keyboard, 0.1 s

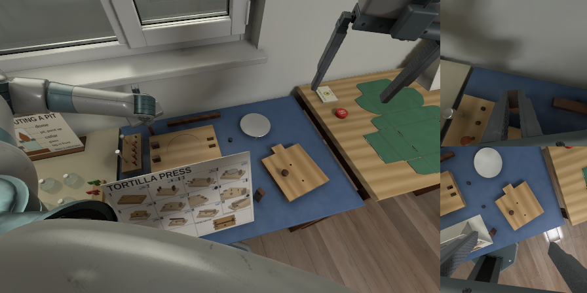R 272 265 313, 0 100 0, 96 0 -27, 128. L -332 651 552, -34 82 46, 81 0 59, 15. Base. Head 16 57. Camera 741, 0 84 54, 100 0 0

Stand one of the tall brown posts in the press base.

L> d2 r7 e1 x15
